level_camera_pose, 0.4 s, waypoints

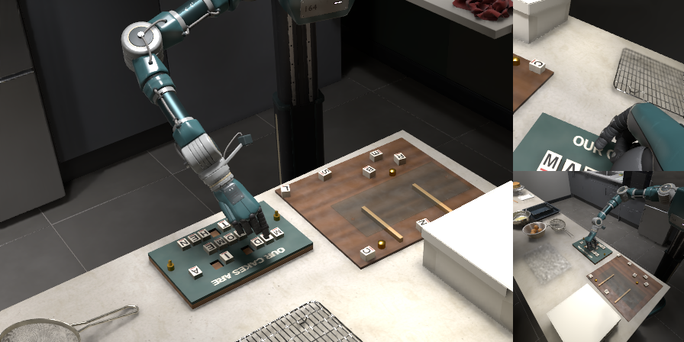R -78 1193 1492, 26 95 15, 51 -1 -86, 25, tips 15 19 124, 15 74 126, 7 44 73, -10 40 62, -22 39 57. Base. Camera 1268, -4 57 82, 100 7 0
R480798623526595515551499414025t500500500i500500500m500500500r500500500l500500500 B500500500

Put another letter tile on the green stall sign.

R507793628530595503509500400025m500500501r500500503l501499502
